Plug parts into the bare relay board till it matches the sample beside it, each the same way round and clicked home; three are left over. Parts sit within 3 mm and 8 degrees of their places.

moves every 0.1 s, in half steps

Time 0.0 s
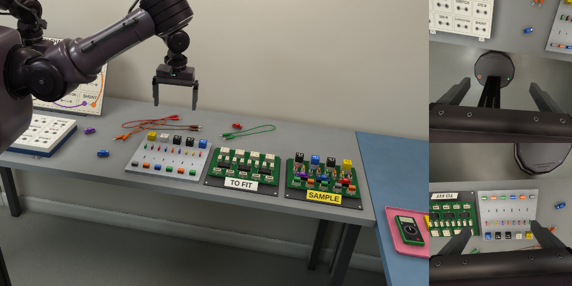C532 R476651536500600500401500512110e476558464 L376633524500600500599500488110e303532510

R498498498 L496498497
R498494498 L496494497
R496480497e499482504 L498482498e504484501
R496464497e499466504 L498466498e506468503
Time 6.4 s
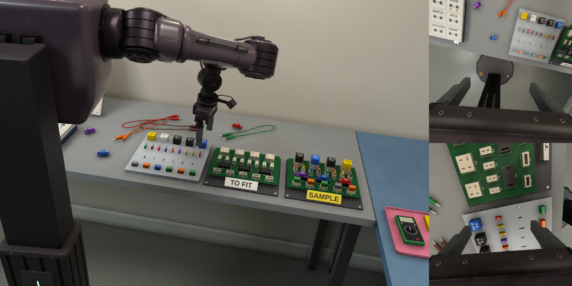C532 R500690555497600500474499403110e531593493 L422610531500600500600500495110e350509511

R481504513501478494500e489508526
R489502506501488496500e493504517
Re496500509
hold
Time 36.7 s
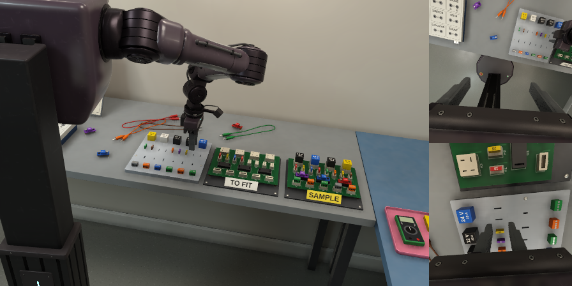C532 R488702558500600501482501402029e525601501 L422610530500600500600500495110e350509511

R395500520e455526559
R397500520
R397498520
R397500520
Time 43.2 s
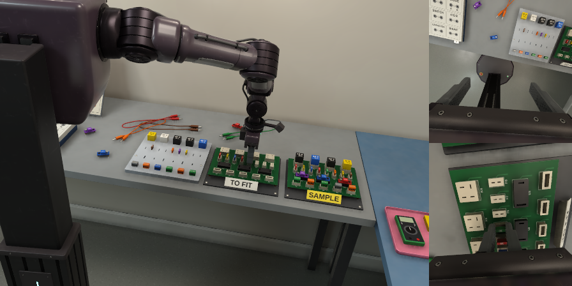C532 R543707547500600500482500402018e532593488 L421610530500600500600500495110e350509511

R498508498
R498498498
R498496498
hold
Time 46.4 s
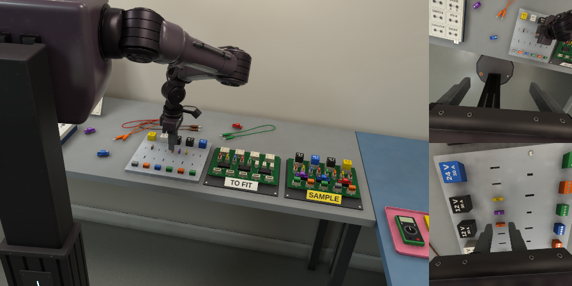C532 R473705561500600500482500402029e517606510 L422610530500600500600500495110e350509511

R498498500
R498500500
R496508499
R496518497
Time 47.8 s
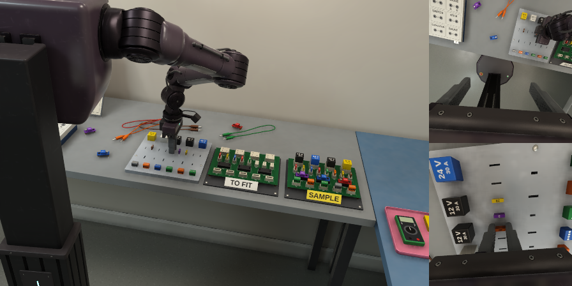C532 R472710561500600500482500402018e516608511 L422610530500600500600500495110e350509511

hold
R498496498
R498482498
R504464499
R523452494
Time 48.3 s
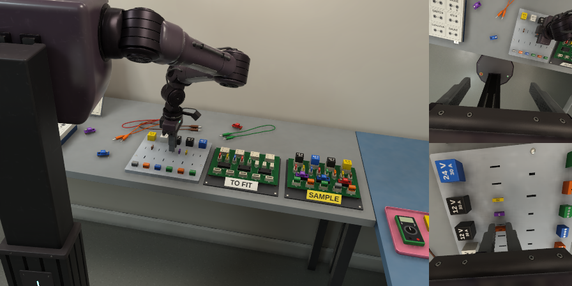C532 R473706561500600500482500402018e517607510 L422610531500600500600500495110e350509511

R549450487e534460478
R577466481e539462464
R594486476e537470454
R602496474
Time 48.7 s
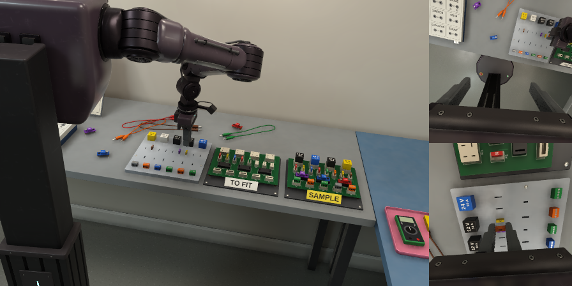C532 R488699558500600500482500402018e525599502 L422610530500600500600500495110e350509511

R604496476
R602498478
R602498476
R602498476
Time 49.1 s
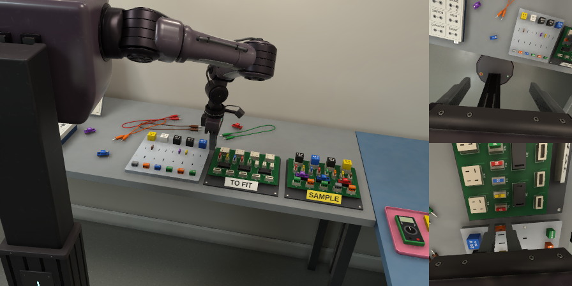C532 R512699553500600500482500402018e531593492 L422610530500600500600500495110e350509511

R602498476
R604498476
R602498476
R594500476
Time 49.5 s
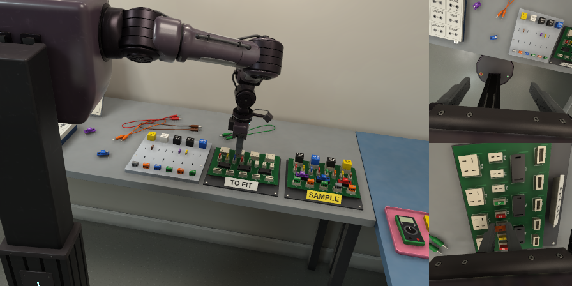C532 R535699549500600500482500402018e534590486 L422610530500600500600500495110e350509511

R583502480
R557508486
R528516491
R509512496
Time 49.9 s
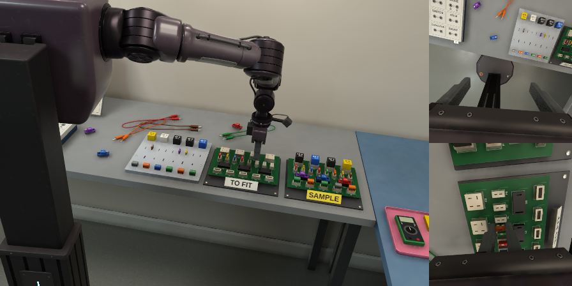C532 R548702546500600500482500402018e533590486 L422610530500600500600500495110e350509511

hold
hold
hold
R499504496
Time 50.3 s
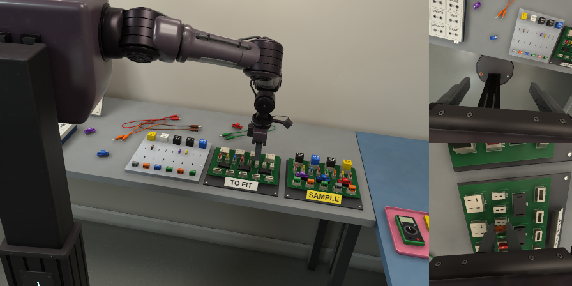C532 R549702546500600500482500402018e533591486 L422610530500600500600500495110e350509511

R499512496
R496512497
R498510500
R498512498
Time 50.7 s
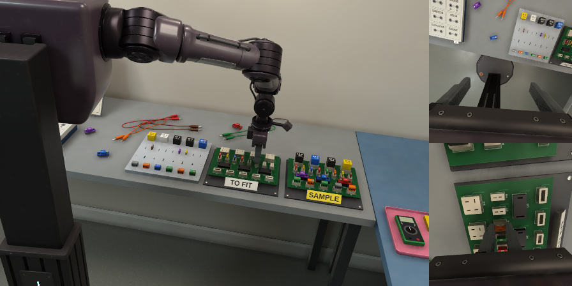C532 R549705546500600500482500402018e533592487 L422610530500600500600500495110e350509511

R498516498
R499520496
R499524496
hold
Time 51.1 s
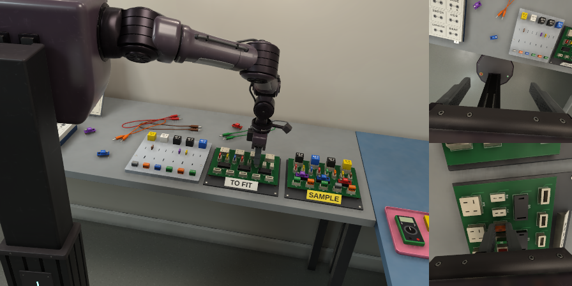C532 R549707546500600500482500402018e532593488 L421610530500600500600500495110e350509511

hold
R498508498
R499498496
R499496496
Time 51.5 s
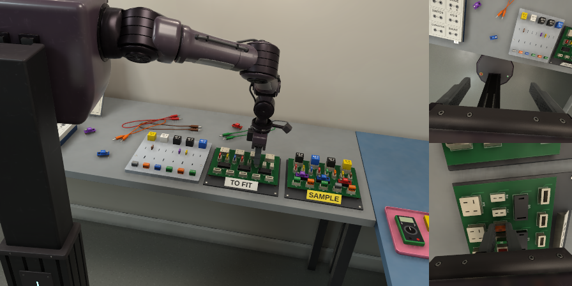C532 R549707546500600500482500402018e532593488 L422610531500600500600500495110e351509511

hold
hold
hold
R498496498500500500511
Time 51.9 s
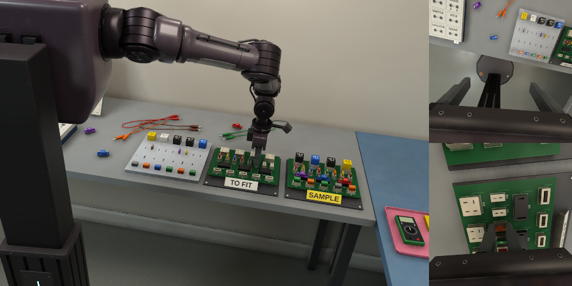C532 R549707546500600500482500402018e533593488 L422610531500600500600500495110e350509511

hold
hold
hold
hold
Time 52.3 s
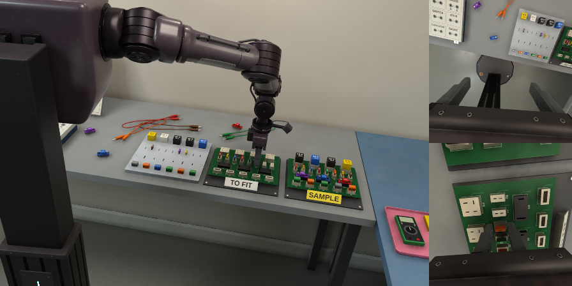C532 R549707546500600500482500402029e533593488 L422610530500600500600500495110e350509511

hold
R496496497
R494484499
R488472500
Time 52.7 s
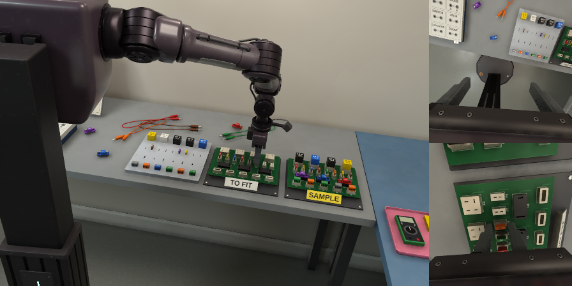C532 R548704546500600500482500402029e533592487 L422610531500600500600500495110e350509511

R462472505
R433482512
R411490519e498500514
R403496521
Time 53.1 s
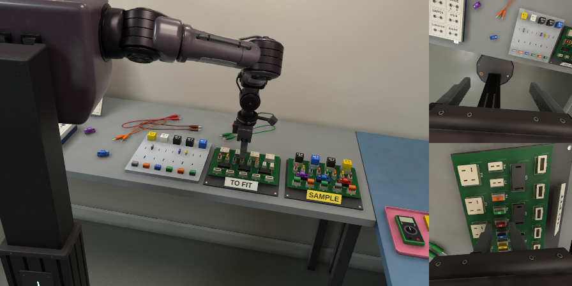C532 R533701549500600500482500402029e533590487 L422610530500600500600500495110e350509511

R398498522
R397500518
R399500518
R399500520
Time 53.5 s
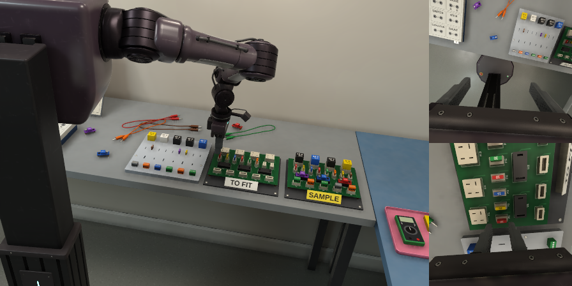C532 R511702554500600500482500402029e531594492 L422610530500600500600500495110e350509511

R397498520
R399498520
R407502518e473522546
R420506516
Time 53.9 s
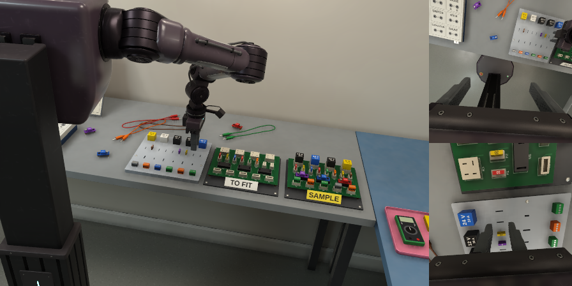C532 R491702558500600500482500402029e526599500 L422610531500600500600500495110e350509511

R448512509
R471518503
R488514500
hold
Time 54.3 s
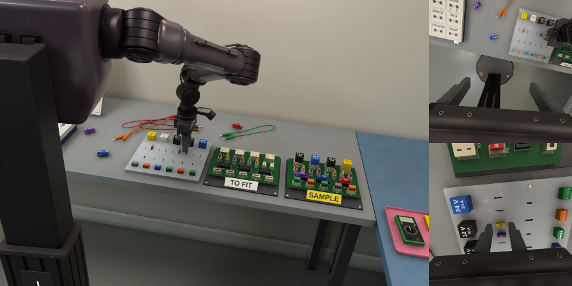C532 R485705559500600500482500402029e523602505 L422610530500600500600500495110e350509511

hold
hold
R498508498
R500518498
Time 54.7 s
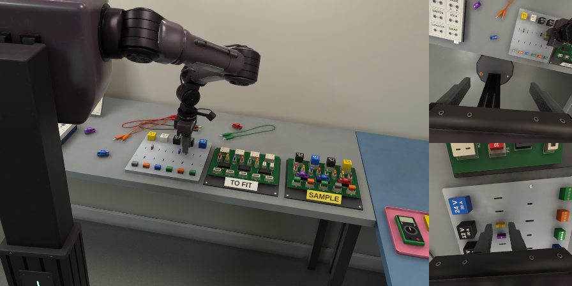C532 R485707559500600500482500402029e522603505 L422610530500600500600500495110e350509511

R500520498
R498516498
hold
R498502498
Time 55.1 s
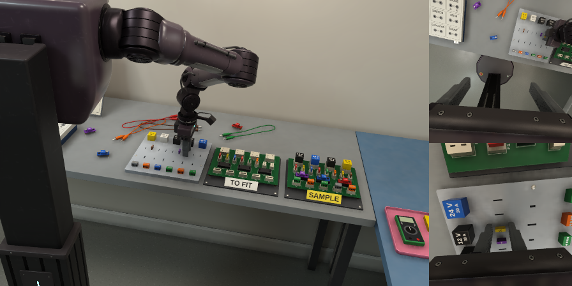C532 R485710559500600500482500402029e521604505 L422610530500600500600500495110e350509511

R498498498500500500471
hold
hold
hold
hold
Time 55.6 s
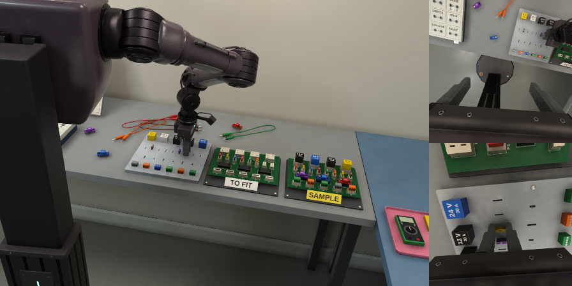C532 R485710559500600500482500402018e521604505 L422610530500600500600500495110e350509511

hold
R498496500
R498484500
R500468498
R518454493
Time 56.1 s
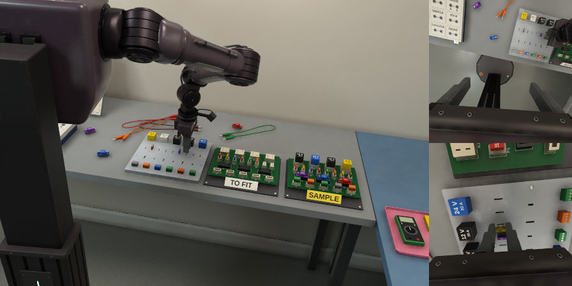C532 R486705559500600500482500402018e522603504 L422610531500600500600500495110e350509511

R541450487
R568464482
R587484479
R596494477
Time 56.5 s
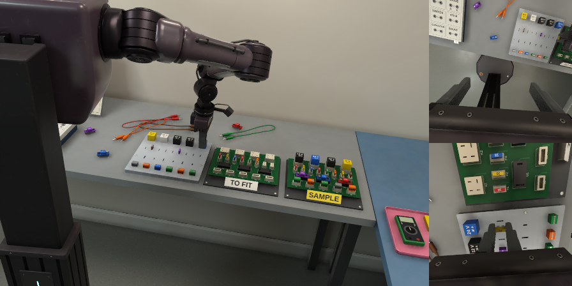C532 R502699555500600500482500402018e529597497 L422610530500600500600500495110e350509511

R598498477
R598498477
R596498477
R596498477
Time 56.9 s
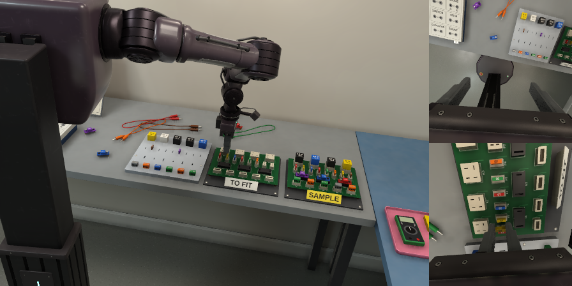C532 R524699551500600499482499402018e532592489 L422610530500600500600500495110e350509511

R596498477
R598496477
R595496479
R587500479
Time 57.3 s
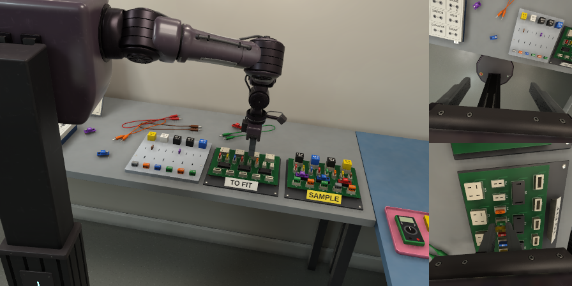C532 R546699547500600500482500402018e534590485 L422610530500600500600500495110e350509511

R575504481e497498508
R549510487
R525514494
R507512495
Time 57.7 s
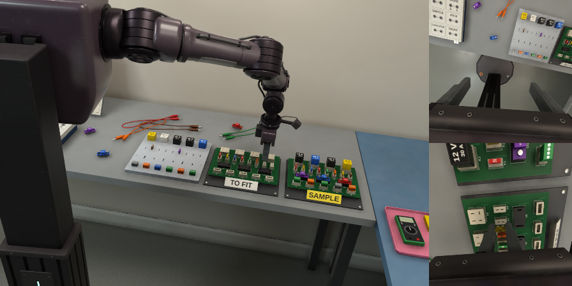C532 R556702545500600500482499402018e533590487 L422610531500600500600500495110e350509511

hold
hold
hold
R499504496
R499510496
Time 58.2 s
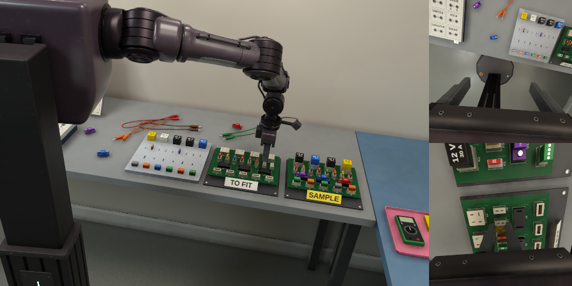C532 R556703545500600500482500402018e533591487 L422610530500600500600500495110e350509511

R496510497
R498510498
R498512498
R498516498
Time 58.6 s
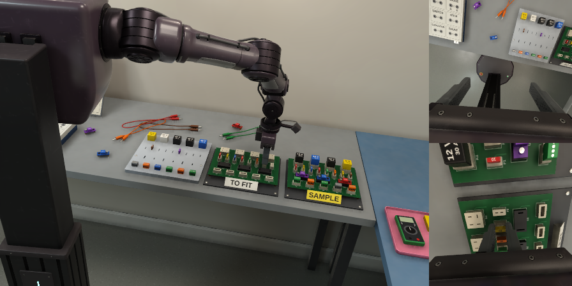C532 R556705545500600500482500402018e532592489 L422610530500600500600500495110e350509511

R498520498
R499524496
hold
hold
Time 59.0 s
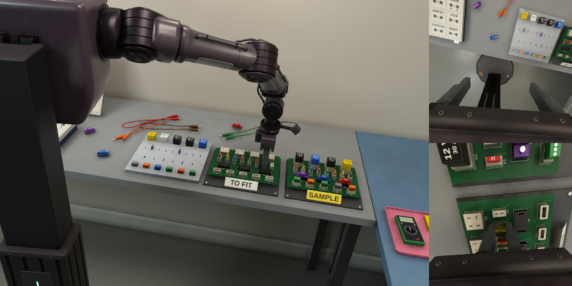C532 R556707545500600500482500402018e532594490 L421610530500600500600500495110e350509511

R497508495
R497498495
R497496495
hold
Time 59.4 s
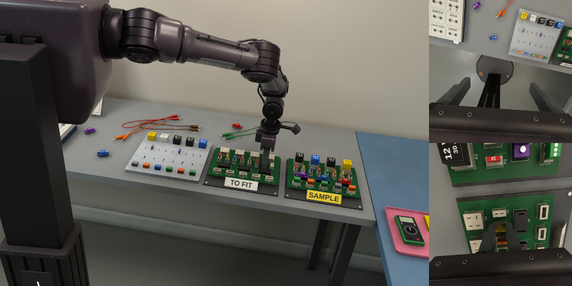C532 R556707545499600500482500402018e532593489 L422610531500600500600500495110e350509511

R497496495500500498500
hold
R498496498500500500511
hold
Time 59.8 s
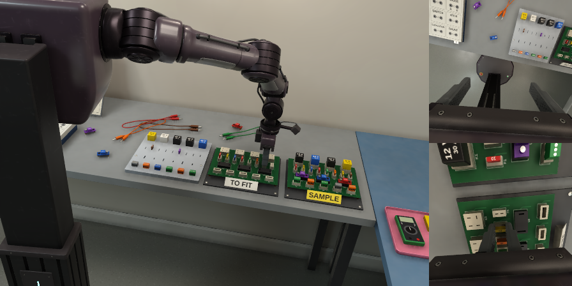C532 R556707545500600500482500402018e532593489 L422610531500600500600500495110e350509511

hold
hold
hold
R496496497
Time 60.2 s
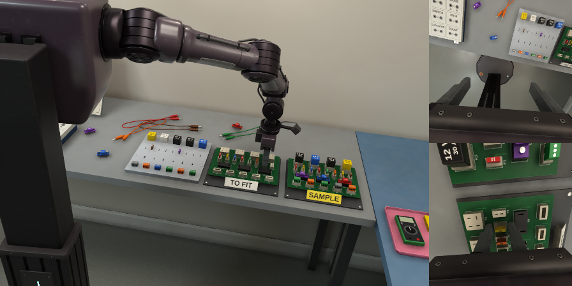C532 R556707545500600500482500402029e532593489 L422610530500600500600500495110e350509511

R496494497
R494482499
R486472501
R458474507
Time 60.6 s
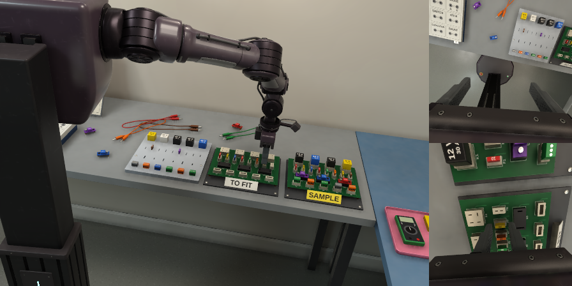C532 R555704545500600500482500402029e533591487 L422610531500600500600500495110e350509511

R426482513
R405490517
R397496518
R393498521
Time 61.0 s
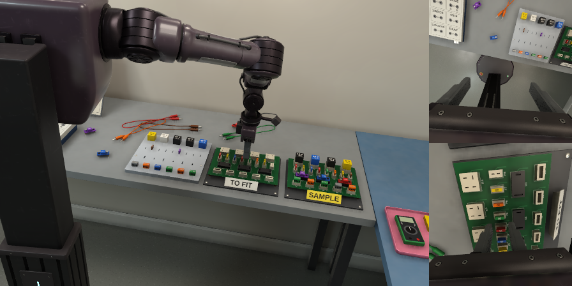C532 R536701548500600500482500402029e533590486 L422610530500600500600500495110e350509511

R393500521
R393500519
R395500520e485516536
R393498521
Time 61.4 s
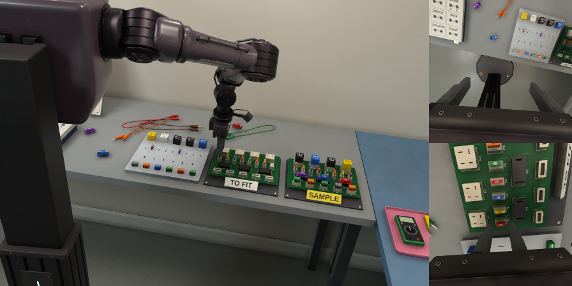C532 R513702553500600500482500402029e531594492 L422610530500600500600500495110e350509511

R393498521
R395498520
R395498520
R395498520
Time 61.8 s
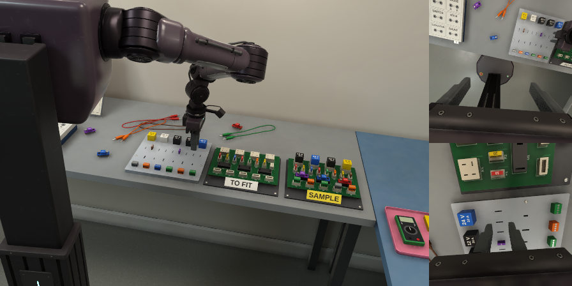C532 R490702557500600500482500402029e525600501 L422610530500600500600500495110e350509511

R393500519
R393500521
R395500520e447524559
R403500519
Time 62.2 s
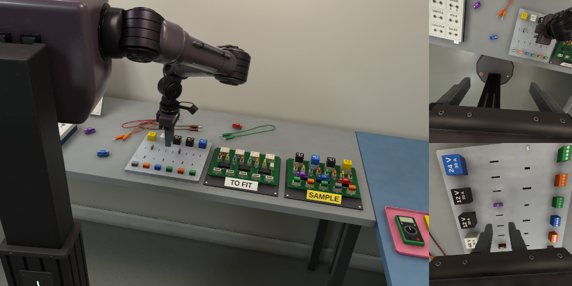C532 R467702562500600500482500402029e515606513 L422610530500600500600500495110e350509511

R416504515
R441514510
R469520503
R488514500
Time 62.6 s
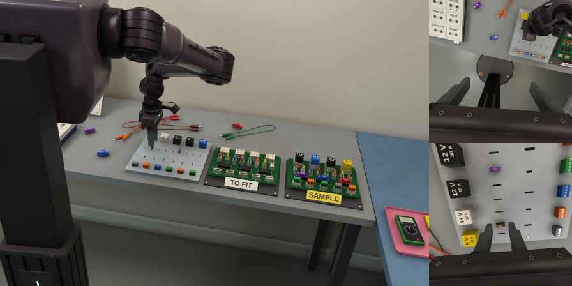C532 R454705564500600500482500402029e506610519 L421610531500600500600500495110e350509511

hold
R498498498
hold
hold
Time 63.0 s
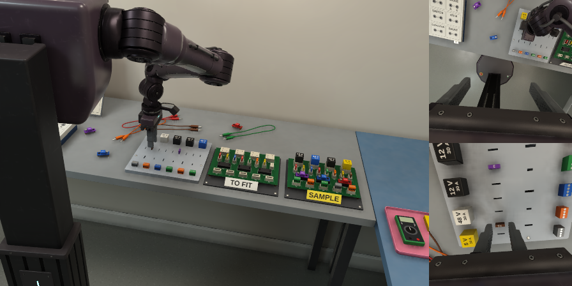C532 R453705564500600500482500402029e506610520 L422610530500600500600500495110e350509511

R498508500
R498518500
R498520498
R498516498
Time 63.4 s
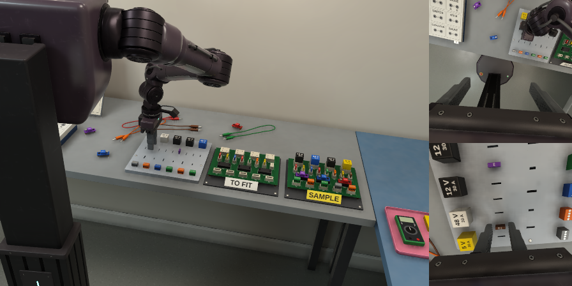C532 R453709565500600500482500402029e505612519 L422610530500600500600500495110e350509511

hold
hold
R498498498500500498471
hold
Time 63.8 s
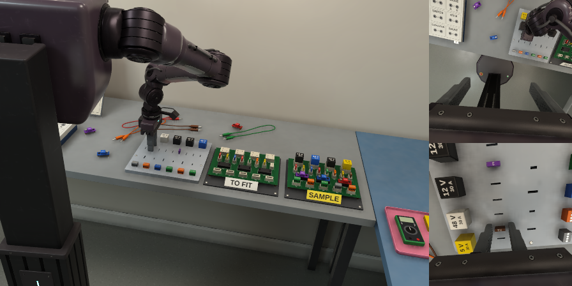C532 R453710564500600500482500402029e504612519 L422610530500600500600500495110e350509511

hold
hold
hold
hold
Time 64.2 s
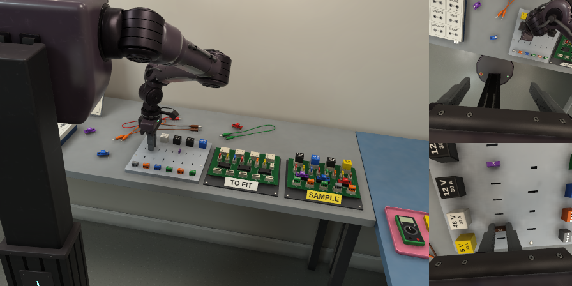C532 R453710565501600500482500402019e504612520 L422610530500600500600500495110e350509511

R498496498
R498482498
R502466498
R521454494
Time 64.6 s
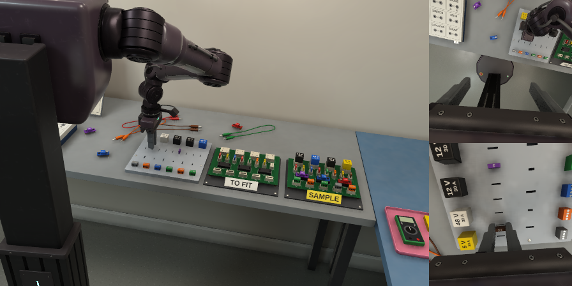C532 R453706565501600500482500402018e505611519 L422610531500600500600500495110e350509511

R547450488
R574464483
R593486478
R602498476
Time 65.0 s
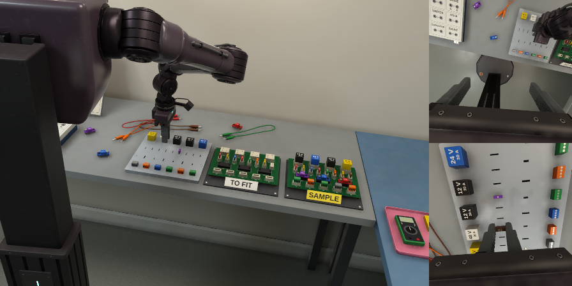C532 R469699562501600500482500402018e516605512 L422610530500600500600500495110e350509511

R602498476
R600498477e543466451
R600498477
R602498478
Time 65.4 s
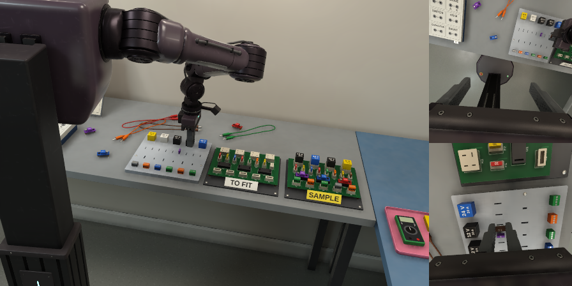C532 R492699557501600500482500402018e526598500 L422610530500600500600500495110e350509511

R602498476
R602498476
R602498476
R602498478
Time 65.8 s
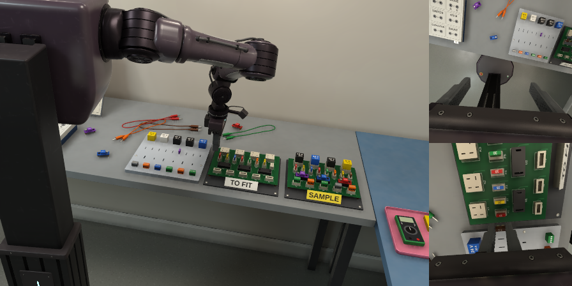C532 R515699553500600500482500402018e532593491 L422610530500600500600500495110e350509511

R602496478
R600496477
R600498475
R602498476502500500500
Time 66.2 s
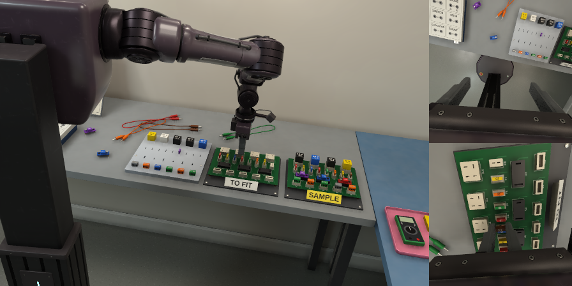C532 R537699548500600500482500402018e534590486 L422610530500600500600500495110e350509511

R600498477
R591500478
R580502482
R555510488
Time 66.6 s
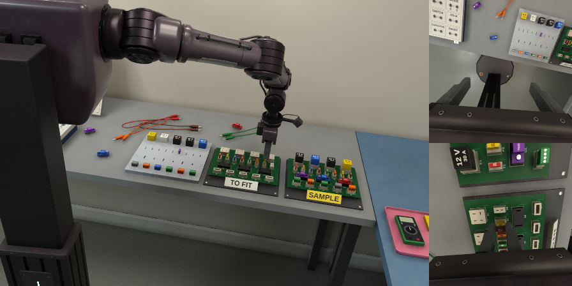C532 R558700544500600500482500402018e534590486 L422610530500600500600500495110e350509511

R528516493
R509510496
hold
hold
